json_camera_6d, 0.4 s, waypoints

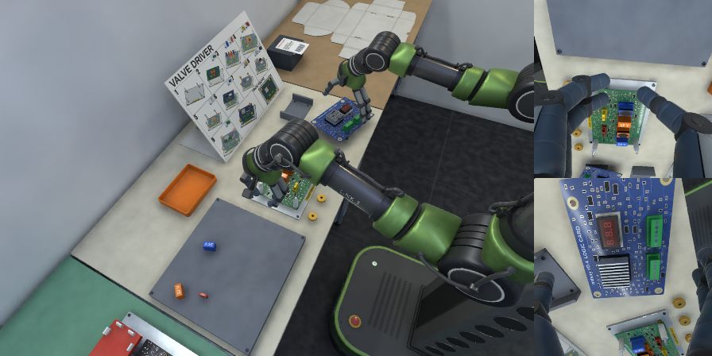R 251 -234 1011, 3 57 82, 67 60 -44, 126, tips 0 -84 140, 12 82 142, -12 82 142. L -6 43 776, 4 58 81, -88 -36 30, 29, tips 0 24 145, 12 -22 146, -12 -22 146. Base. Camera 766, -5 -58 -81
{"right": {"position": [0.251, -0.234, 1.011], "rotation": [0.742, -0.563, 0.365, 0.670, 0.596, -0.443], "gripper": 0.126, "thumb": [0.000, -0.084, 0.140], "index": [0.012, 0.082, 0.142], "middle": [-0.012, 0.082, 0.142]}, "left": {"position": [-0.006, 0.043, 0.776], "rotation": [-0.469, 0.731, -0.495, -0.882, -0.362, 0.301], "gripper": 0.029, "thumb": [0.000, 0.024, 0.145], "index": [0.012, -0.022, 0.146], "middle": [-0.012, -0.022, 0.146]}, "base": [0.000, 0.000, 0.000]}

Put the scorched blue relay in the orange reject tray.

{"right": {"position": [0.250, -0.238, 1.006], "rotation": [0.741, -0.562, 0.367, 0.670, 0.591, -0.449], "gripper": 0.126, "thumb": [0.000, -0.084, 0.141], "index": [0.012, 0.082, 0.142], "middle": [-0.012, 0.082, 0.142]}, "left": {"position": [-0.006, 0.042, 0.776], "rotation": [-0.469, 0.731, -0.495, -0.882, -0.362, 0.301], "gripper": 0.029, "thumb": [0.000, 0.024, 0.145], "index": [0.012, -0.021, 0.146], "middle": [-0.012, -0.022, 0.146]}, "base": [0.000, 0.000, 0.000]}
